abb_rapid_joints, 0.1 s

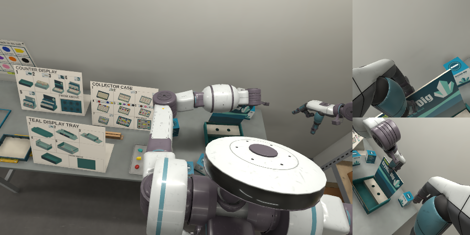R joints 95 96 -78 119 99 -60 -7, 502 -475 415, 0 0 -100, 87 49 0, 78, tips 21 -11 153, 22 121 155, 9 54 93. L joints 83 7 -82 92 34 -96 79, 691 -186 257, 4 11 -99, -100 -6 -4, 0, tips 22 -47 153, 30 -65 155, 6 -65 155. Torso joints 559. Base. Camera -183 210 1269, 58 -3 -81, 8 -99 9
T_ROB_R: MoveAbsJ [94.9,96.3,-77.7,119.1,99.1,-60.1,-7.4], vmax, fine, tool0;
T_ROB_R: g_MoveTo 78.3;
T_ROB_R: Set_thumb [21.2,-11.0,152.7];
T_ROB_R: Set_index [22.1,121.3,155.3];
T_ROB_R: Set_middle [8.6,54.0,93.5];
T_ROB_L: MoveAbsJ [82.8,7.3,-82.5,91.5,33.9,-96.3,79.4], vmax, fine, tool0;
T_ROB_L: g_MoveTo 0.0;
T_ROB_L: Set_thumb [22.0,-47.4,152.8];
T_ROB_L: Set_index [30.0,-65.5,154.6];
T_ROB_L: Set_middle [6.2,-65.5,154.8];
Set_torso [559.3];
Set_base [0.0,0.0,0.0];

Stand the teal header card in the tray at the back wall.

T_ROB_R: MoveAbsJ [94.8,96.3,-77.8,119.1,99.1,-60.1,-7.5], vmax, fine, tool0;
T_ROB_R: g_MoveTo 78.8;
T_ROB_R: Set_thumb [21.1,-10.7,152.7];
T_ROB_R: Set_index [21.9,126.6,153.4];
T_ROB_R: Set_middle [8.6,54.0,93.4];
T_ROB_L: MoveAbsJ [82.7,6.8,-82.4,90.5,33.7,-95.7,79.1], vmax, fine, tool0;
T_ROB_L: Set_thumb [23.7,-62.9,147.4];
T_ROB_L: Set_index [28.9,-55.3,149.9];
T_ROB_L: Set_middle [6.6,-59.4,151.9];
Set_base [0.0,0.3,0.0];
